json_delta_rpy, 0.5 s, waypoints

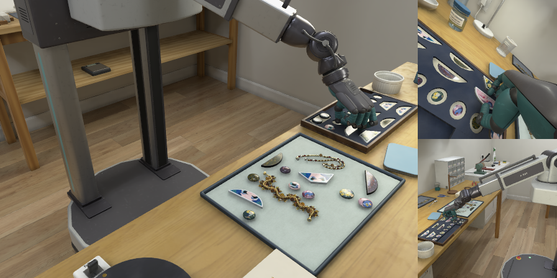R 652 261 763, 4 0 -100, 100 1 4, 6, tips 18 29 103, 18 66 105, 7 34 78, -8 29 72, -17 31 63. Base. Camera 989 -553 1234, -63 57 -53, 67 74 0

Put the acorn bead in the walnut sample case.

{"arm": {"position": {"x": -1.5, "y": -13.9, "z": 30.0}, "rotation": {"roll": -0.1, "pitch": 0.0, "yaw": 3.8}, "grip": 0.14, "thumb": {"thumb_x": -1.0, "thumb_y": -3.5, "thumb_z": 0.0}, "index": {"index_x": -1.0, "index_y": 3.5, "index_z": 0.0}, "middle": {"middle_x": -1.1, "middle_y": 2.1, "middle_z": 6.9}, "ring": {"ring_x": 0.0, "ring_y": 1.0, "ring_z": 3.1}, "little": {"little_x": -0.3, "little_y": 0.4, "little_z": 6.2}}, "base": {"forward": 0.0, "left": 0.1, "turn_left": 0.0}}
